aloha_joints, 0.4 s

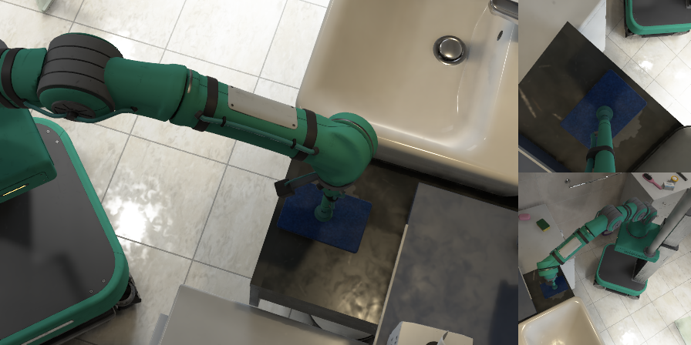R joints -55 51 11 51 -22 79 -63, 470 587 -5, 0 0 -100, -100 -10 0, 40. Torso joints 529. Camera 843 227 1450, -32 19 -93, 46 89 2
[-0.959, 0.883, 0.200, 0.887, -0.389, 1.385, -1.105, 1.00, 0.529]

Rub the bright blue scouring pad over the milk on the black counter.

[-1.031, 0.934, 0.175, 0.832, -0.407, 1.424, -1.046, 1.00, 0.529]
